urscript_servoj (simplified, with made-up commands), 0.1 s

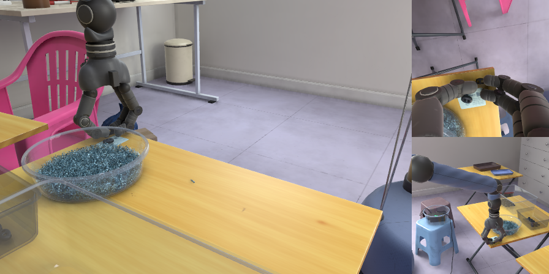R joints 96 71 -118 85 -68 4 -64, 682 -720 553, 0 0 -100, -98 21 0, 7, tips 0 -17 159, 15 15 160, -15 10 160. Torso joints 462. Camera 1176 -109 877, -75 -53 -40, -57 82 -1
servoj([1.6812, 1.2456, -2.0627, 1.4771, -1.1806, 0.0668, -1.1208])
rq_move(243)
set_thumb([0.000, -0.017, 0.159])
set_index([0.015, 0.015, 0.160])
set_middle([-0.015, 0.010, 0.160])
set_torso([0.462])

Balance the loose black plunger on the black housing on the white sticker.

servoj([1.6798, 1.2462, -2.0630, 1.4763, -1.1785, 0.0671, -1.1222])
rq_move(255)
set_thumb([0.000, -0.013, 0.158])
set_index([0.015, 0.011, 0.159])
set_middle([-0.015, 0.009, 0.159])
